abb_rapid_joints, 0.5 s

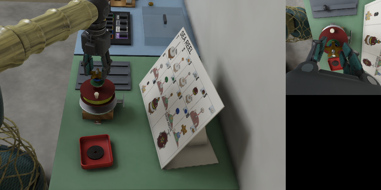R joints 132 20 74 104 -51 -82 -11, 592 87 180, 0 0 -100, 100 -7 0, 49. Torso joints 416. Camera 926 -758 881, -15 73 -67, 97 25 6
MoveAbsJ [132.5,20.3,73.9,104.4,-51.1,-82.1,-10.8], vmax, fine, tool0;
g_MoveTo 49.5;
Set_torso [416.2];

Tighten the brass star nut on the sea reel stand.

MoveAbsJ [142.7,16.1,61.1,103.7,-41.3,-74.2,43.9], vmax, fine, tool0;
g_MoveTo 39.6;
